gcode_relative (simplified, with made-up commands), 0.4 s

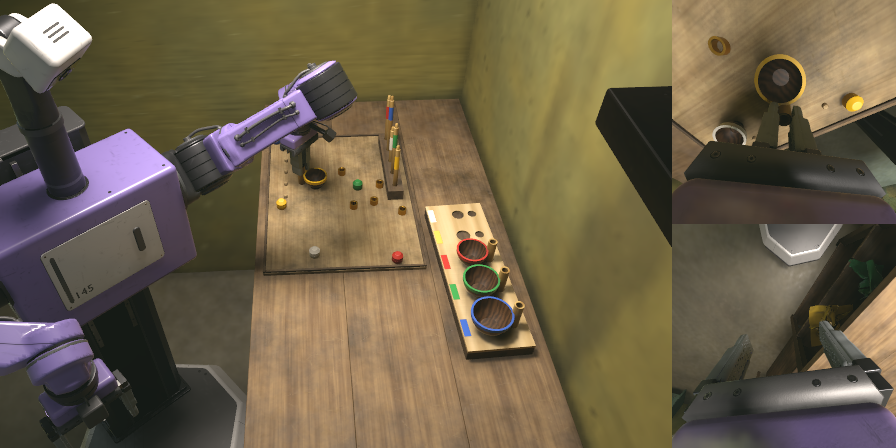R 355 -161 182, 0 0 -100, 0 100 0, 94. L -29 575 63, 0 0 -100, 16 -99 0, 19. Base. Camera 930 -194 1058, -52 49 -70, 68 73 0

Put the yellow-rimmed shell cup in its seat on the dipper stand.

T2 G91 G1 X2.4 Y1.4 Z12.9 A-0.1 B0.0 C-0.3 S0.0
